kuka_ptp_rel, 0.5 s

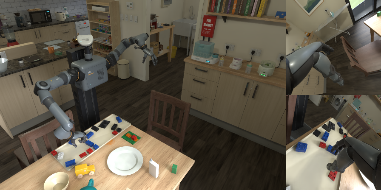R joints 61 93 -86 84 146 -69 -107, 448 -456 73, 0 2 -100, -2 100 2, 43, tips 17 17 123, 26 76 125, 6 77 125, -13 40 67. L joints 97 125 -70 115 -81 78 -151, 432 378 433, 1 0 -100, -97 -26 -1, 96, tips 17 13 122, 29 -106 123, 6 -107 125, -18 -107 121. Torso joints 609. Base. Camera 1450 -943 1106, -54 66 -52, 77 64 0

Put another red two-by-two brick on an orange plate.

R: PTP_REL {A1 -8.09, A2 3.80, A3 0.80, A4 -10.79, A5 3.65, A6 -8.39, A7 -15.05}
